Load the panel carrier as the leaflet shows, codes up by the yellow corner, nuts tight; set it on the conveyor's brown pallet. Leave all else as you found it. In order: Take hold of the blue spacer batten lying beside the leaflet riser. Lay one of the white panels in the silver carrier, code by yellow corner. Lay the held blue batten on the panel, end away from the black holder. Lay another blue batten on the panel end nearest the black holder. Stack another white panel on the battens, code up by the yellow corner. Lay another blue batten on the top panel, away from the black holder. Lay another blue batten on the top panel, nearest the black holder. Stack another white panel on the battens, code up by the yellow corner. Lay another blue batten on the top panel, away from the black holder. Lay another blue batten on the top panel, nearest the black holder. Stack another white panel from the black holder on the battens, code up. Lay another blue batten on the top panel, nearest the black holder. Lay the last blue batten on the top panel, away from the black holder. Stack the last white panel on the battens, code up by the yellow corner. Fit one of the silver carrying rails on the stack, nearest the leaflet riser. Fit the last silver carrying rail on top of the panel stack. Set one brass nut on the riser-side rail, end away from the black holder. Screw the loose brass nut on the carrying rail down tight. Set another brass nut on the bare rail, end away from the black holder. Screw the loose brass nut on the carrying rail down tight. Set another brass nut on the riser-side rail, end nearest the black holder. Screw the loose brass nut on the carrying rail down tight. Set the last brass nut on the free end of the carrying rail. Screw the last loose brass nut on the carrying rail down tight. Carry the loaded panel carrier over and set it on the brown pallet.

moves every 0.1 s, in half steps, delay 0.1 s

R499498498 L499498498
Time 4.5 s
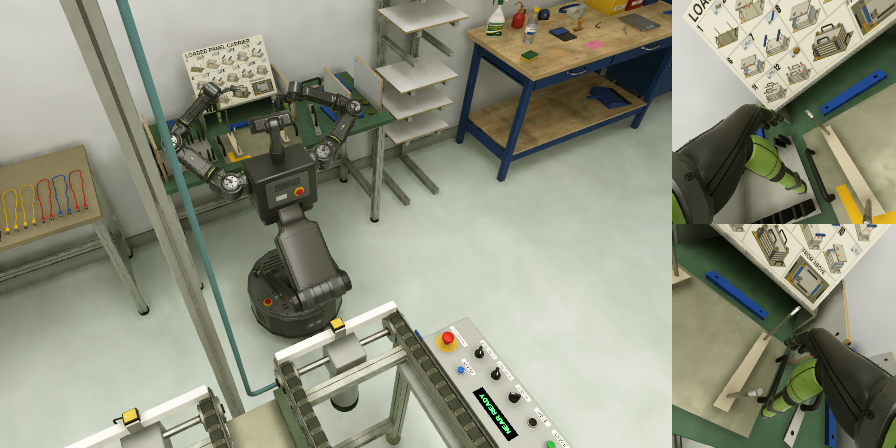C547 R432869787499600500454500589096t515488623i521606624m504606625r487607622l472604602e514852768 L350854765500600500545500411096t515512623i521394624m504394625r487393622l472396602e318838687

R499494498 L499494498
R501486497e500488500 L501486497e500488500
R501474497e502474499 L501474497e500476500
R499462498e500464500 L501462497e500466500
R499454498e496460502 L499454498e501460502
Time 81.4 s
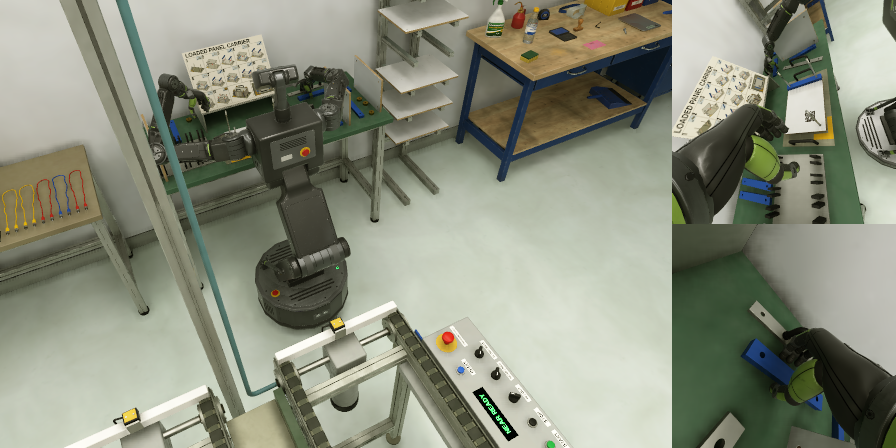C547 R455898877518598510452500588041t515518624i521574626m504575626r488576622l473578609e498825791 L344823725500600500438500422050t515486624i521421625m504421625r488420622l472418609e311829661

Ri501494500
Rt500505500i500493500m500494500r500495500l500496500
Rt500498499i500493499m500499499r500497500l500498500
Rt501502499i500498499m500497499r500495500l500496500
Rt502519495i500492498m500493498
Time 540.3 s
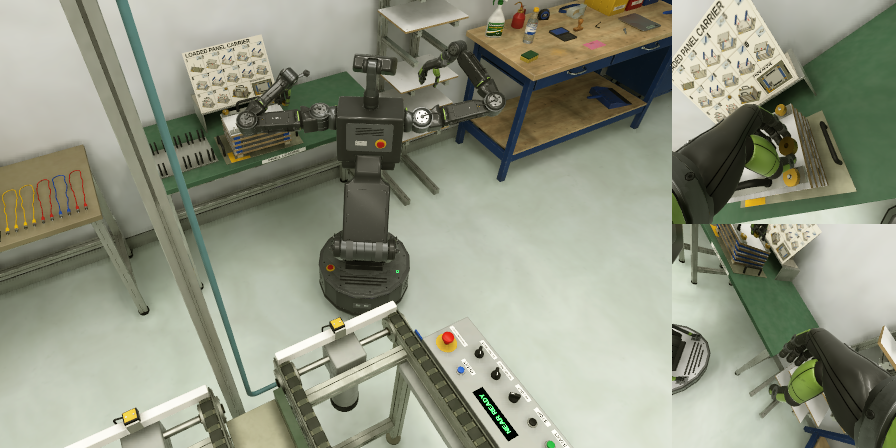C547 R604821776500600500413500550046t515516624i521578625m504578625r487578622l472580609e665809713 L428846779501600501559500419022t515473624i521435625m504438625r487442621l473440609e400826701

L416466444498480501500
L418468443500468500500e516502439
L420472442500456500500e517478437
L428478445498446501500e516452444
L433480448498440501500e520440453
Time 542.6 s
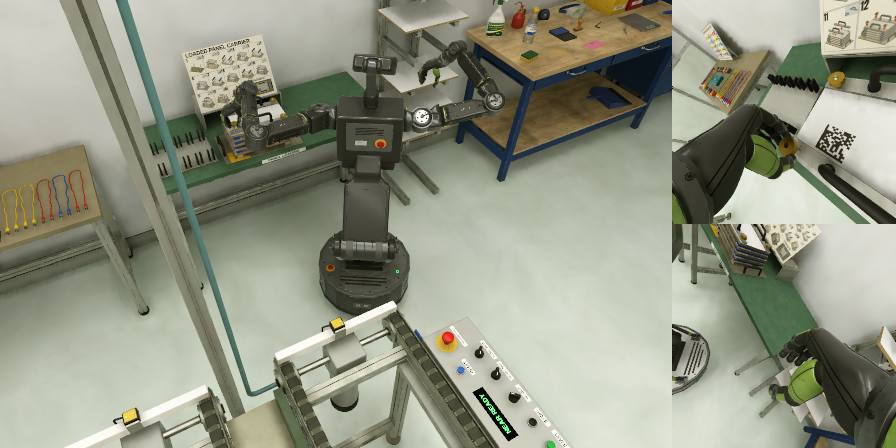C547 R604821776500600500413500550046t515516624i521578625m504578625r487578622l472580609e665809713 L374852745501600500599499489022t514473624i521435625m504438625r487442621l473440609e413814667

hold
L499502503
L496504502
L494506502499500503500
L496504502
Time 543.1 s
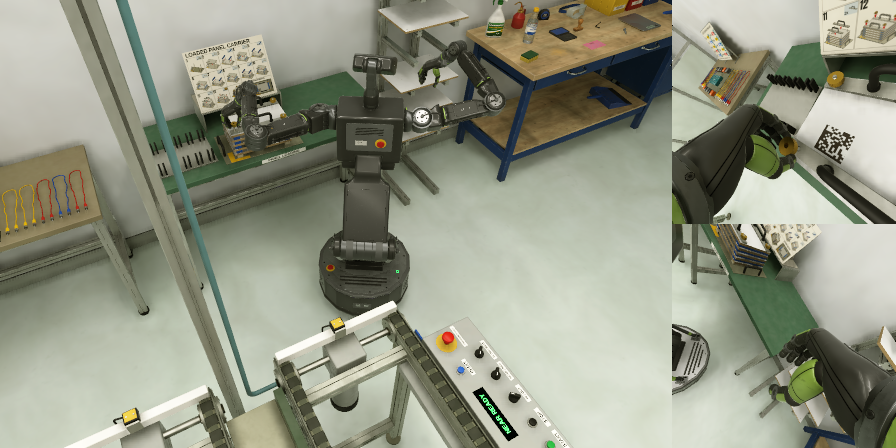C547 R604821776500600500413500550046t515516624i521578625m504578625r487578622l472580609e665809713 L373853745500600500599500489022t514473624i521435625m504438625r487442621l473440609e413815667

L499502503
hold
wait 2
L503502501502500499500
L503506501
L502504504
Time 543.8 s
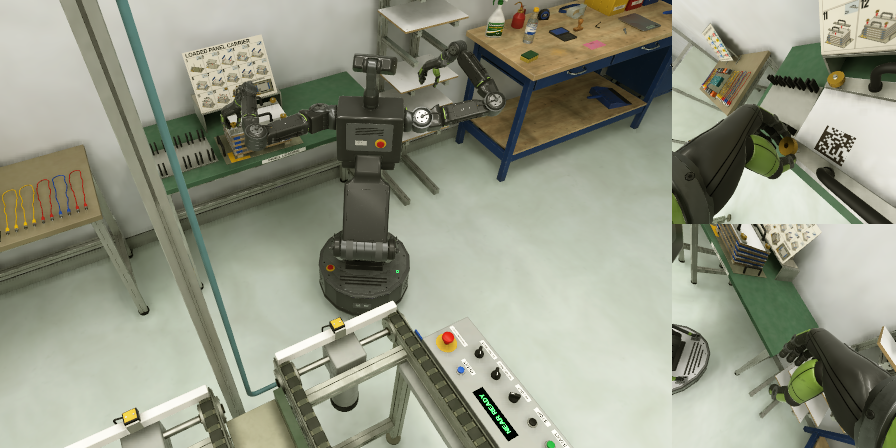C547 R604821776500600500413500550046t515516624i521578625m504578625r487578622l472580609e665809713 L373854745500600501599500489022t514473624i521435625m504438625r487442621l473440609e413815667

L500500506
L499500503
L499500498
L500500496
L505498496
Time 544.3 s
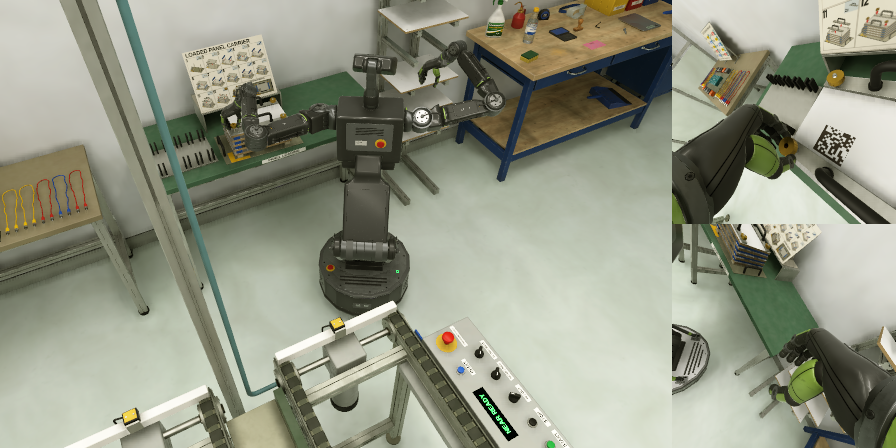C547 R604821776500600500413500550046t515516624i521578625m504578625r487578622l472580609e665809713 L373855745500600501599500489022t514473624i521435625m504438625r487442621l473440609e414815667

L506498500
L507498501
L507500506
L505500507
L501498508
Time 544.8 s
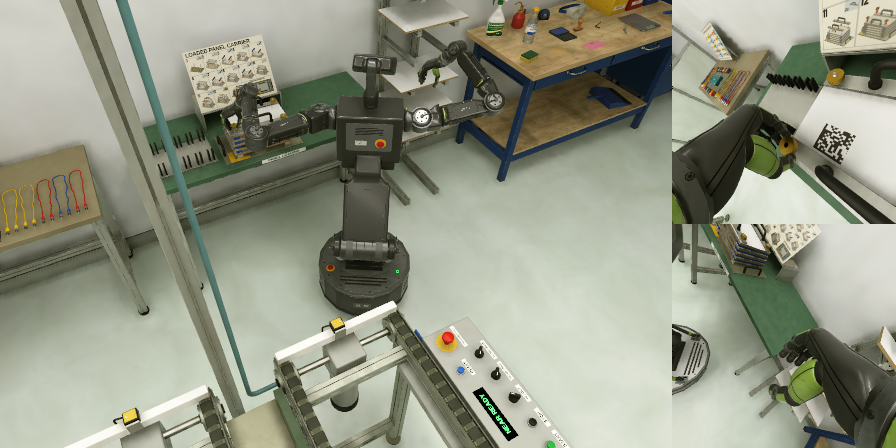C547 R604821776500600500413500550046t515516624i521578625m504578625r487578622l472580609e665809713 L373855745500600501599500489021t514472624i521434625m504437625r487442621l473440609e414815667

L499500507
L499500503
L502500499t502491499
hold
hold
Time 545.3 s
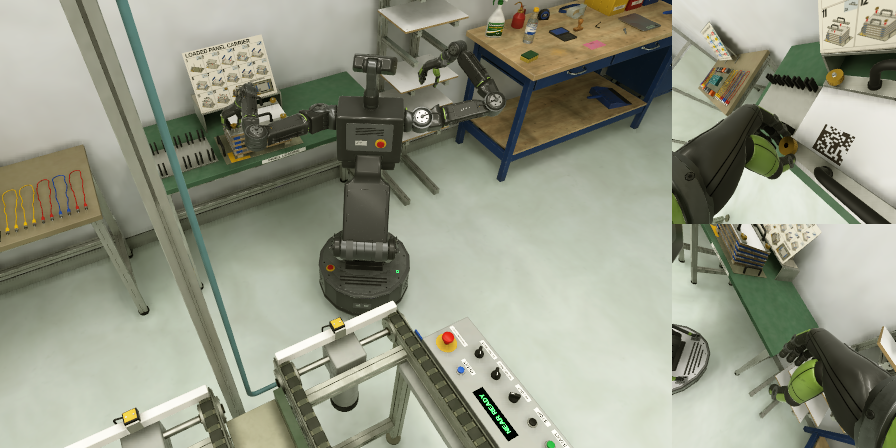C547 R604821776500600500413500550046t515516624i521578625m504578625r487578622l472580609e665809713 L373855745500600501599500489022t514473624i521435625m504438625r487442621l473440609e414815667

hold
L503504501
L503508501
L501510502
L501508502
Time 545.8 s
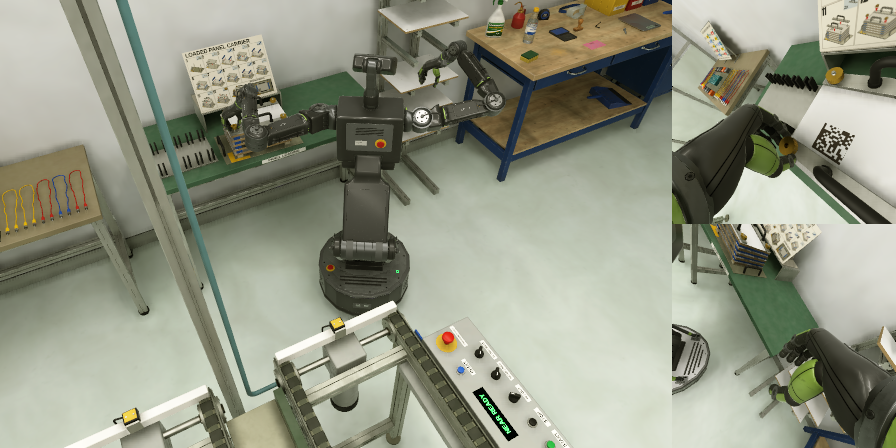C547 R604821776500600500413500550046t515516624i521578625m504578625r487578622l472580609e665809713 L373857745500600501599500489022t515473624i521435625m504438625r487442621l473440609e414815667

L503508501e500508500
L503508501
hold
hold
hold
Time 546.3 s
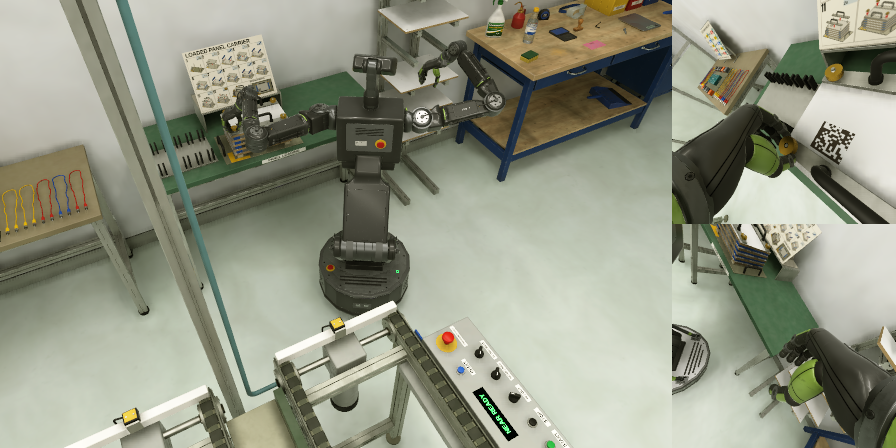C547 R604821776500600501413500550046t515516624i521578625m504578625r487578622l472580609e665809713 L373858745500600501599500489022t515473624i521434626m504437625r487442621l473440609e414816667

Lt501495499i500505499m500501500
Lt501500500i500500501m500501500
Lt500502500i500498500m500498500r500498500l500498500
Lt500504500i500496500m500496500r500495500l500495500
Lt500510500i500490499m500488500r500483500l499486501
L501500502i500489499m500487500
Li500494500m500491500r500488500l500488500
L501498502t500502500l501493499
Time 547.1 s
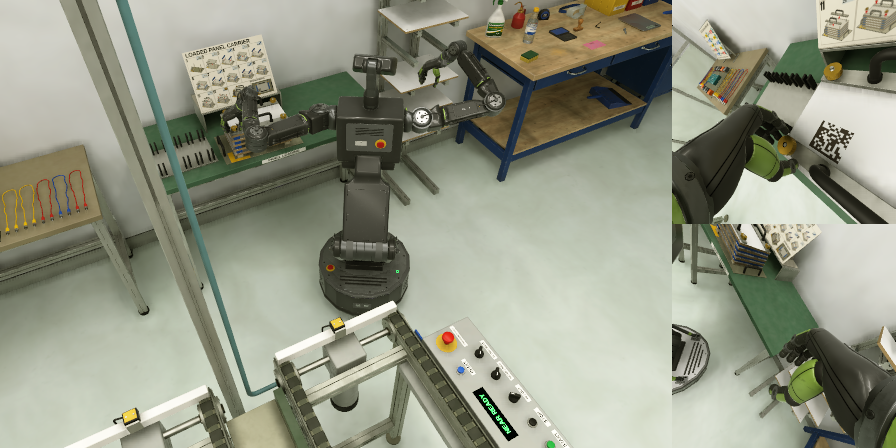C547 R604821776500600500413500550046t515516624i521578625m504578625r487578622l472580609e665809713 L373859745500600501599500489045t514483624i521422625m504424625r487425621l472426610e414816667

Li500501500
Lr500499500
L501496502t501499500
L502492504
L493490505
L480494504
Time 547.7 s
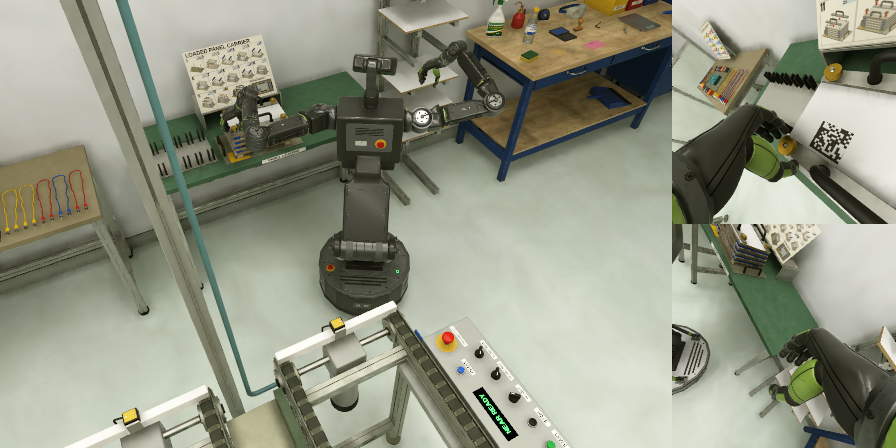C547 R604821776500600500413500550046t515516624i521578625m504578625r487578622l472580609e665809713 L373858746500600501599500489044t515483624i521424625m504423625r487423621l473421609e413816667

L473498498
L480500489
L482500483498500501500
L478498488t500494499
L472498496t500493499
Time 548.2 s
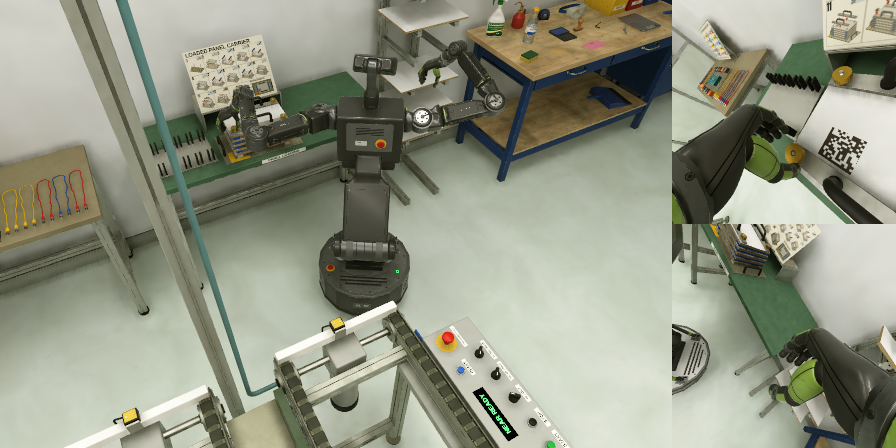C547 R605822776500600500413500550046t515516624i521578625m504578625r487578622l472580609e665809713 L368858744500600500599500488050t515489625i521424625m504423625r487423621l473421609e414816667

L472500505t500490499
L476500516t502488499
L485498528t505489500
L496498532t507491500
L507500532t509496501
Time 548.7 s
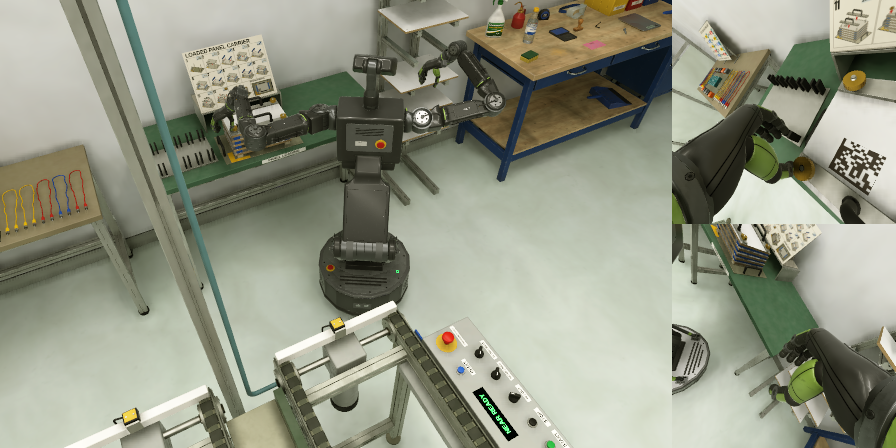C547 R604821775500600501413500550046t515516624i521578625m504578625r487578622l472580609e665809714 L362857745500600500599500489039t509478623i521424625m504423625r487423621l473421609e411815670

L520500527t509501501
L527500517t507506501
L528500506t505510501
L528500495t502512502e504510490
L526500485t498513502e509506485
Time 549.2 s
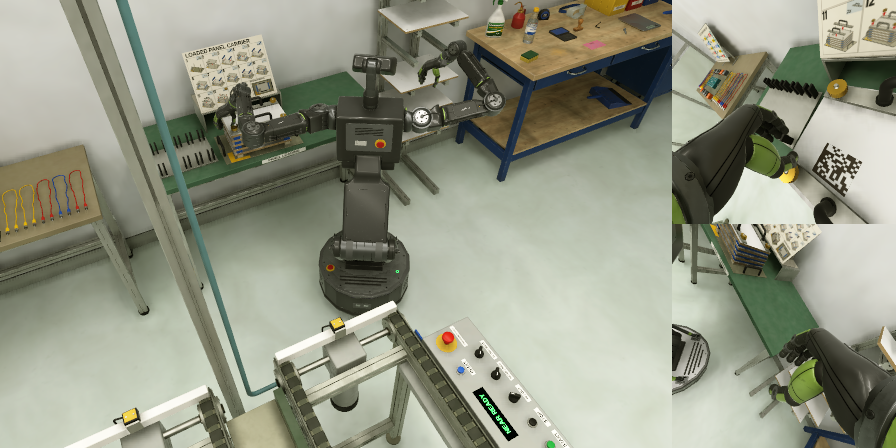C547 R604821776500600500413500550046t515516624i521578625m504578625r487578622l472580609e665809713 L366858750500600500599500488035t522474623i521424625m504423625r487423621l473421609e410816672

L519500477t495512501e513502479
L507500475t493509500
L496498474t492505500
L486498477t492500500
L479498485t495497500
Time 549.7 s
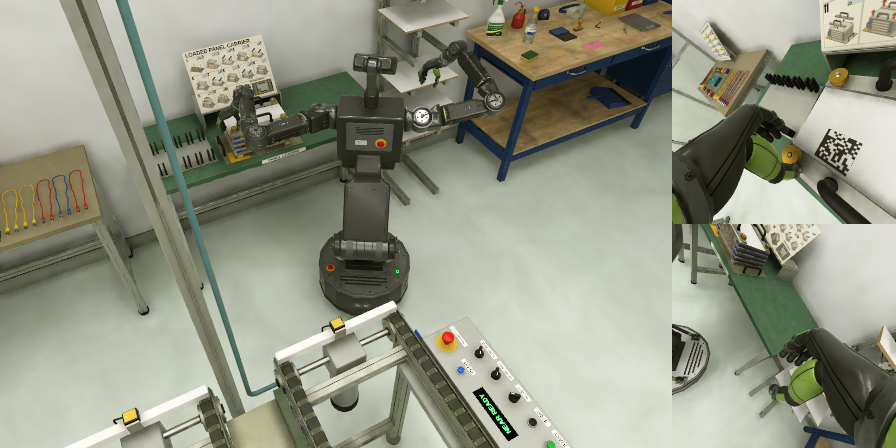C547 R605822776500600500413500550046t515516624i521578625m504578625r487578622l472580609e665809713 L368858744500600500599500489052t517491625i521424625m504423625r487423621l473421609e414816667

L475500497t497495499
L478500509t499494499
L482500518t502493500
L489498526t504494500
L497498529t507493500
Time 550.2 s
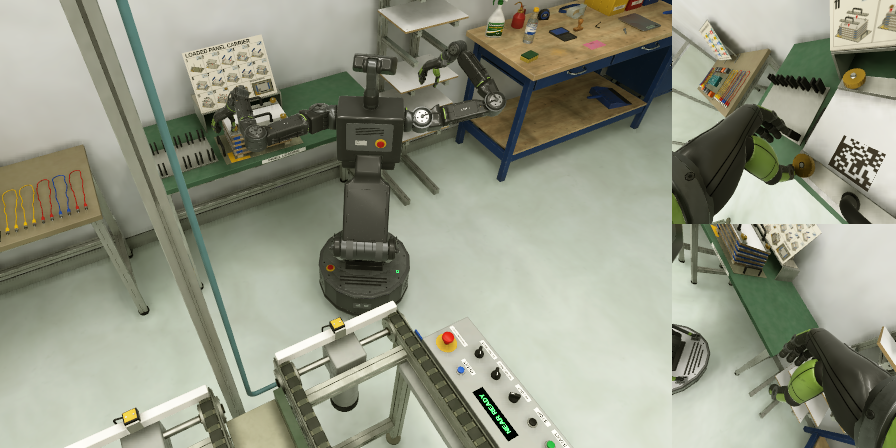C547 R604821775500600501413500550046t515516624i521578625m504578625r487578622l472580609e665809713 L363858744500600500599500489048t507486624i521424625m504423625r487423621l473421609e412816669

L507500532t510494500
L519500529t512498501
L529500523t513504502
L533500512t511510503
L532500498t506514502
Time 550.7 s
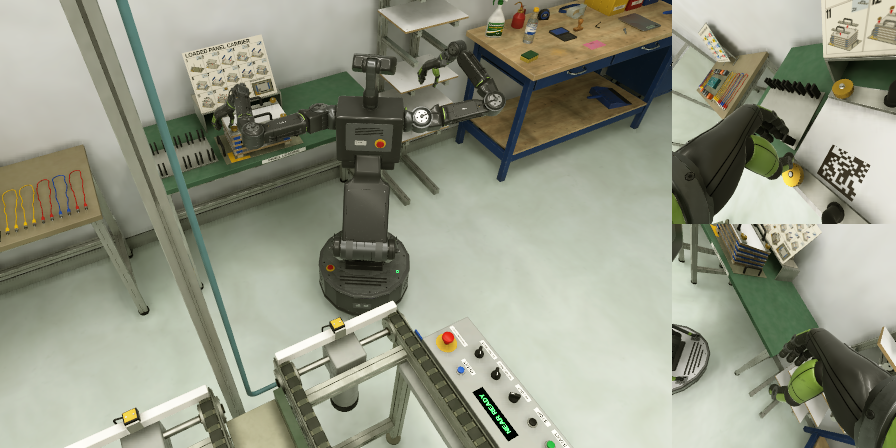C547 R604821776500600500413500550046t515516624i521578625m504578625r487578622l472580609e665809713 L365858750500600500599500488033t518471623i521424625m504423625r487423621l473421609e410816672

L526500485t501514502
L517500478t498510500
L505498476t496506500
L495498476t494502500
L486498482t494499500
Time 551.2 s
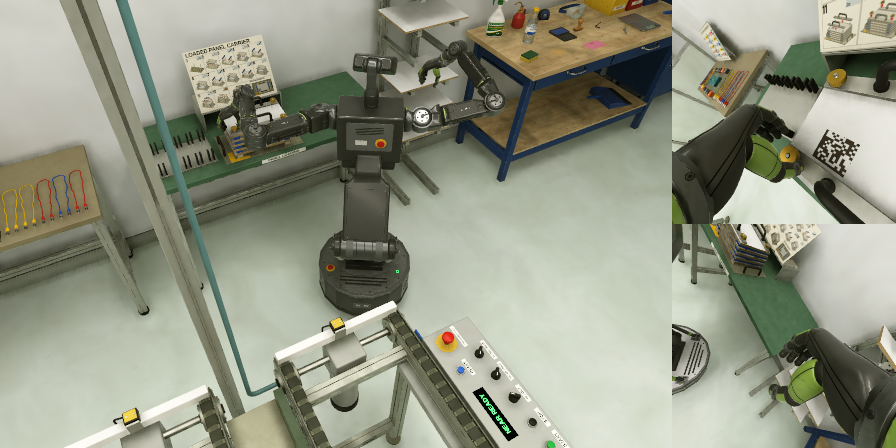C547 R605821776500600500413500550046t515516624i521578625m504578625r487578622l472580609e665809713 L369858745500600500599500489051t521489625i521424625m504423625r487423621l473421609e413815667

L480500489t495495500
L477500497t497493500
L474500506t498490500e493506509
L477500518t500489499e486508519
L485498528t503488499
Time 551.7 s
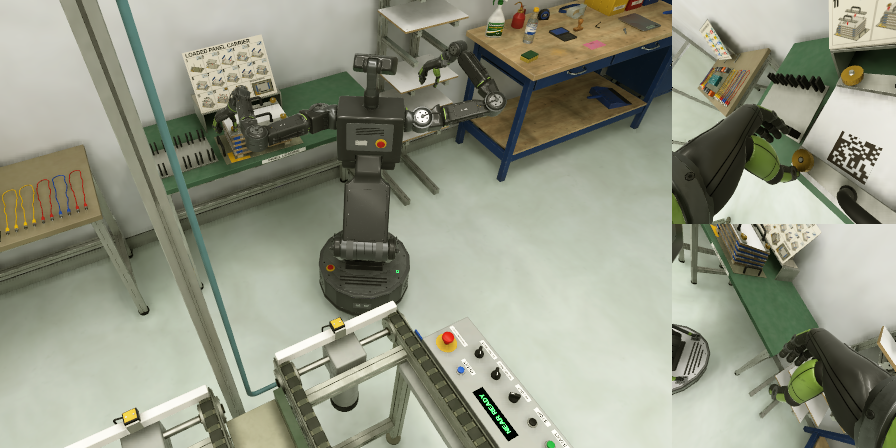C547 R605822775500600501413500550046t515516624i521578625m504578625r487578622l472580609e665809713 L364858743500600500599500489051t510489624i521424625m504423625r487423621l473421609e413816668

L496498532t507489499
L507500534t509493500
L519500529t510499501
L527500519t510505502
L532500509t508509502
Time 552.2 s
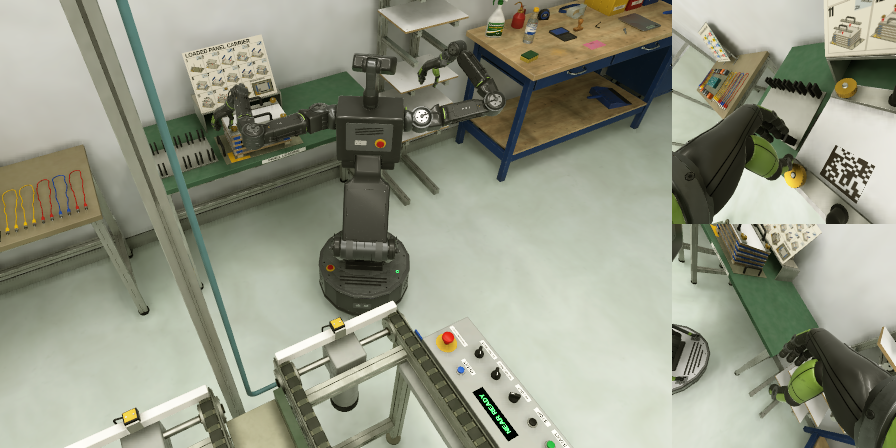C547 R604821776500600500413500550046t515516624i521578625m504578625r487578622l472580609e665809713 L364858749500600500599500488032t515470622i521424625m504423625r487423621l473421609e410816672

L529500497t504513502
L524500486t499514502
L517500478t495513501
L507500475t493510501
L497500473t492506500
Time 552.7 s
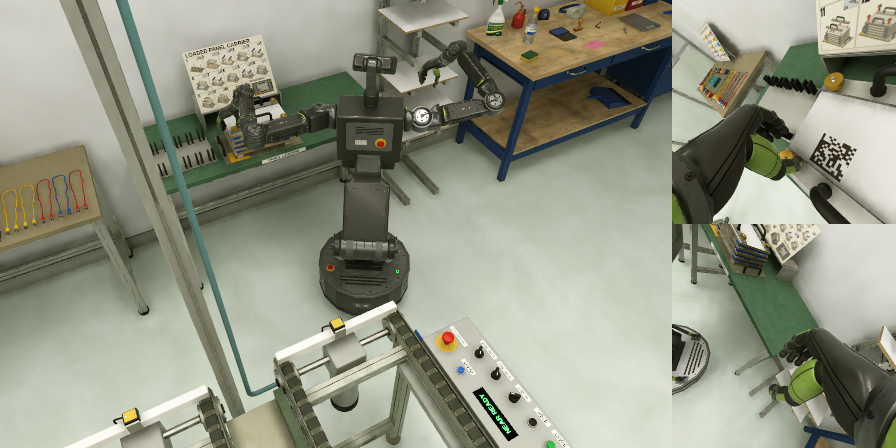C547 R605822776500600500413500550046t515516624i521578625m504578625r487578622l472580609e665809713 L369858747500600500599500489047t523486625i521424625m504423625r487423621l473421609e412816669

L486500477t491500500
L479498487t494497499
L478498498t496495500
L478500509t499494500
L481500512t502493500
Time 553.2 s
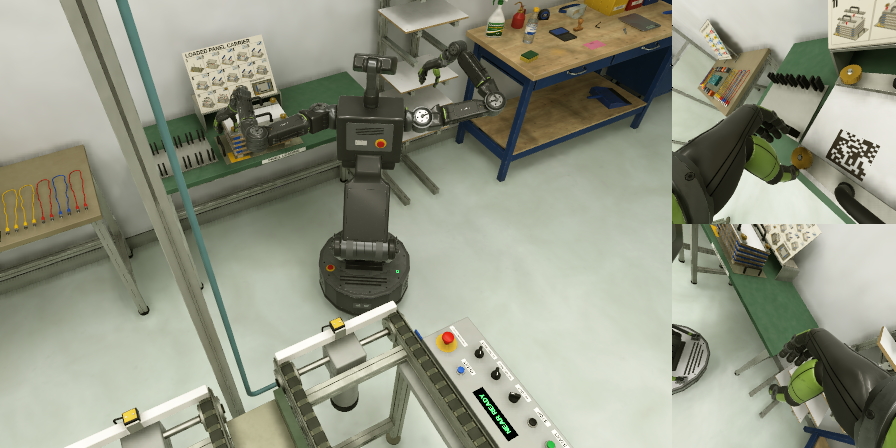C547 R604821775500600501413500550046t515516624i521578625m504578625r487578622l472580609e665809713 L365858743500600500599500489051t510489624i521424625m504423625r487423621l473421609e413816667

Lt504493500
Lt506493500
Lt507494500
Lt508495500
Lt508496500
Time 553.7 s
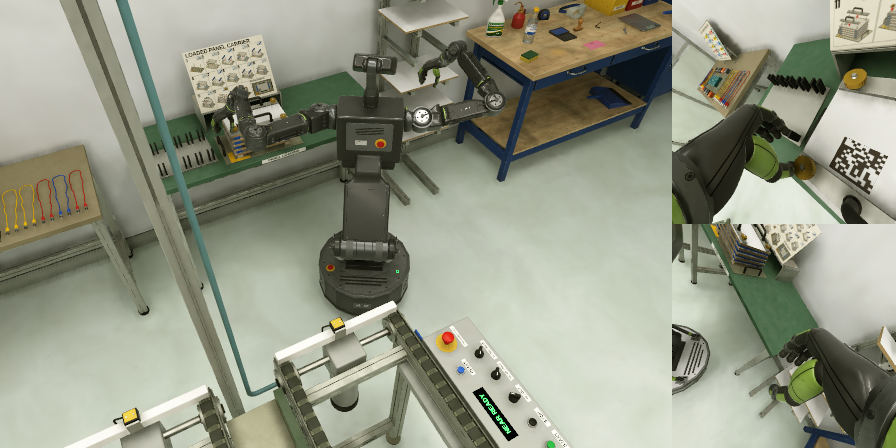C547 R604821775500600501413500550046t515516624i521578625m504578625r487578622l472580609e665809713 L363858743500600500599500488044t511482624i521424625m504423625r487423621l473421609e413816668

Lt508497500
L503498507t508499500
L502498514t508501500
L500498526
L505498533t508504501
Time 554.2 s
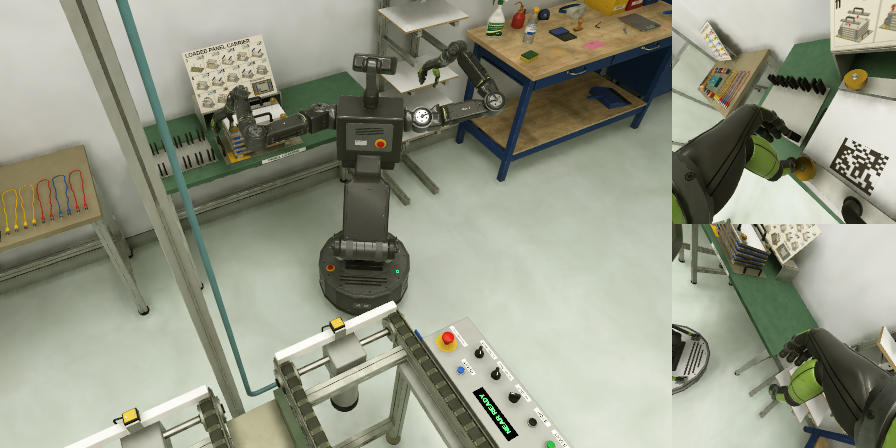C547 R604821775500600501413500550046t515516624i521578625m504578625r487578622l472580609e665809713 L362858744500600500599500488039t513477623i521424625m504423625r487423621l473421609e412815670

L514500533t508506501
L523500525t507509501e492508512
L529500514t503511501
L530500500t499511501
L527498491t496505501
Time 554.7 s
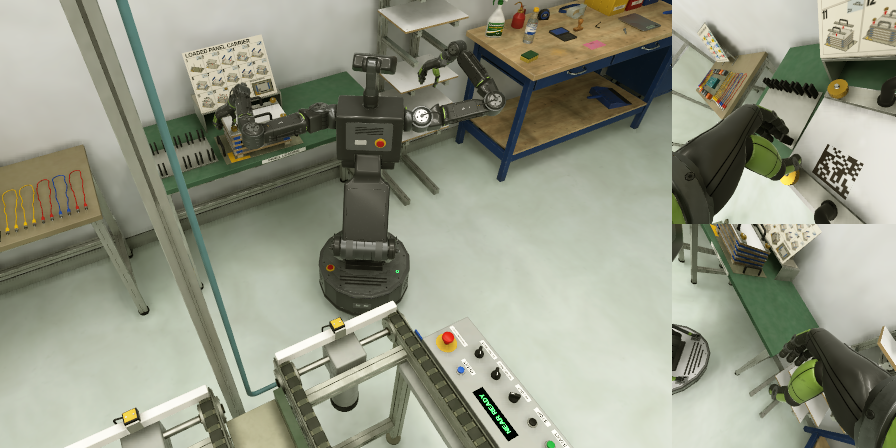C547 R604822776500600500413500550046t515516624i521578625m504578625r487578622l472580609e665809713 L366858750500600500599500488044t522483624i521424625m504423625r487423621l473421609e410816672

L519498483t494500500
L511498478t493498500
L502500478t494497500
L492500475t493496500
L483498479t494495499
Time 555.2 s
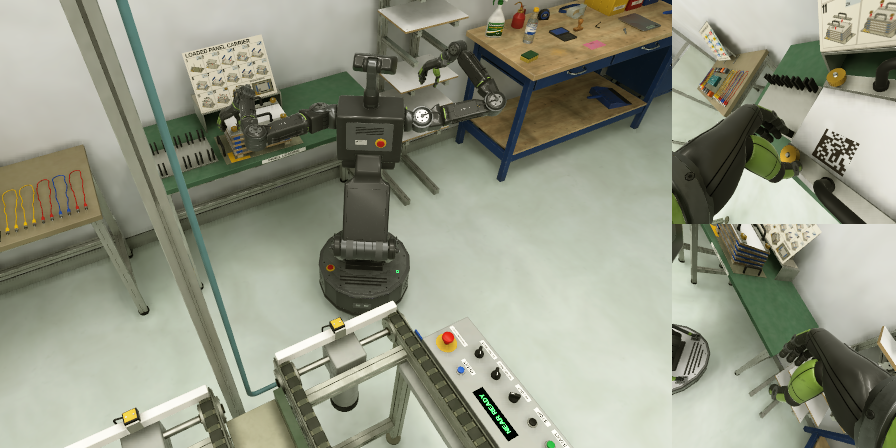C547 R605822776500600500413500550046t515516624i521578625m504578625r487578622l472580609e665809713 L369858746500600500599500489049t517487625i521424625m504423625r487423621l473421609e413816667

L475498487t495493499
L471500499t497492499
L472500511t500492499
L481500521t502495500
L490498528t504496500
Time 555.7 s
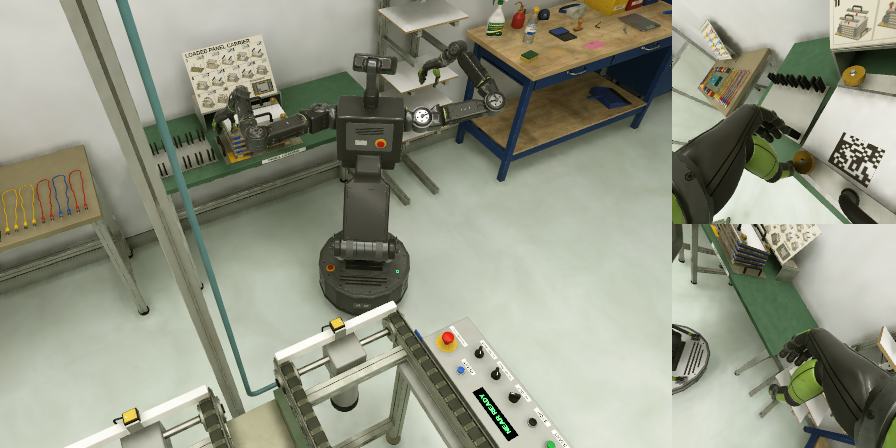C547 R604821775500600501413500550046t515516624i521578625m504578625r487578622l472580609e665809713 L363859744500600500599500489042t509481624i521424625m504423625r487423621l473421609e412816668

L502498532t506499500
L513498531t508502501
L523498523t509506501
L528500516t508510502
L533500506t506514502
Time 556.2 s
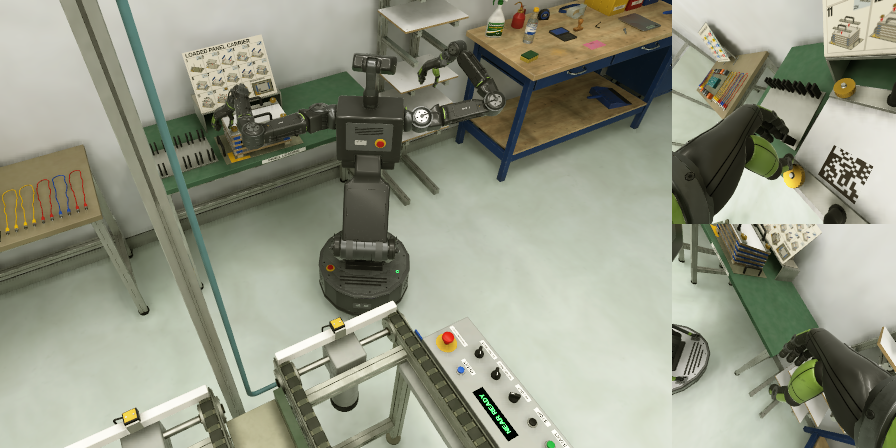C547 R604821776500600500413500550046t515516624i521578625m504578625r487578622l472580609e665809713 L364858749500600500599500488033t516471622i521424625m504423625r487423621l473421609e410815672

L532500493t502516502
L525500481t498514501
L515500474t496509501e514508477
L505498474t495504500
L493498477t496499500
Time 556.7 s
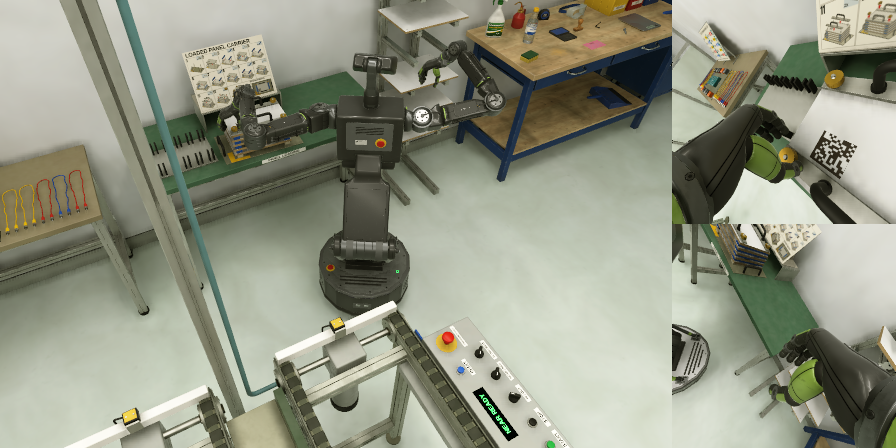C547 R605822776500600500413500550046t515516624i521578625m504578625r487578622l472580609e665809713 L370859746500600500599500489050t519489625i521424625m504423625r487423621l473421609e413816668

L482498483t497494500
L476500490t499493500
L474500500
L474500511t501491499
L479500524t502490499
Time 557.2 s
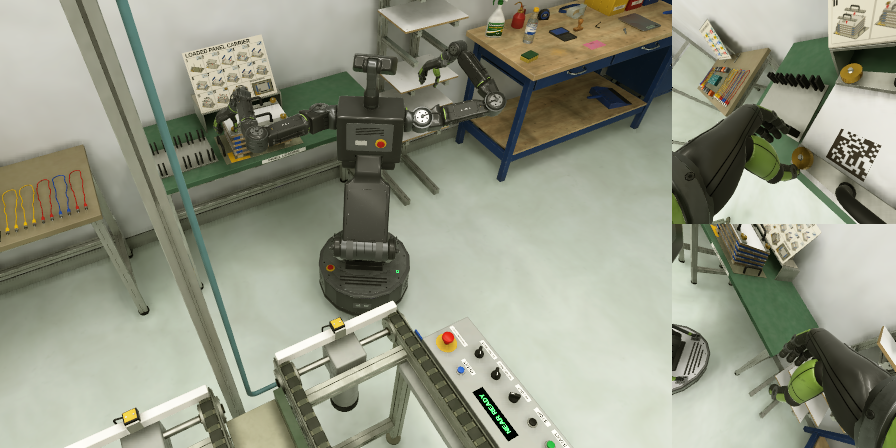C547 R605821775500600501413500550046t515516624i521578625m504578625r487578622l472580609e665809713 L364859743500600500599500489050t512489625i521424625m504423625r487423621l473421609e413816667

L487498531t505490499
L499498535t507493500
L512500534t508497500
L522500528t508502501
L531500518t507507501
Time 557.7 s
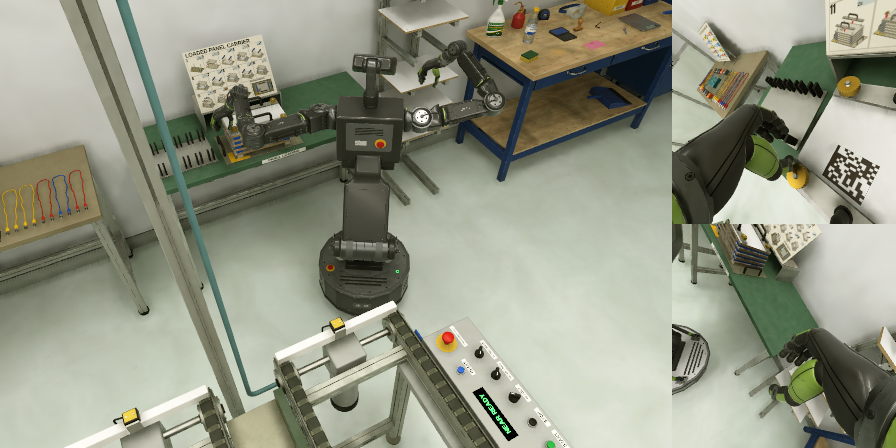C547 R604821776500600500413500550046t515516624i521578625m504578625r487578622l472580609e665809713 L362859749500600500599500489034t514473623i521424625m504423625r487423621l473421609e410816672

L534500503t505510502
L531498492t501512502
L525498481t497512502
L518498475t495509501
L504500472t494505500e514510477
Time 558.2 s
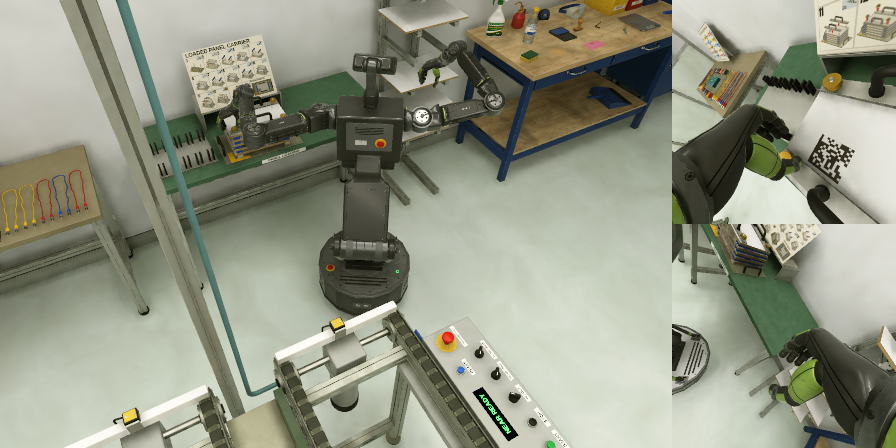C547 R605822776500600500413500550046t515516624i521578625m504578625r487578622l472580609e665809713 L369859748500600500599500489046t521485625i521424625m504423625r487423621l473421609e412815669

L491500473t494501500
L482500482t497497499
L475498491t498495499
L473498503
L472498511t501493500
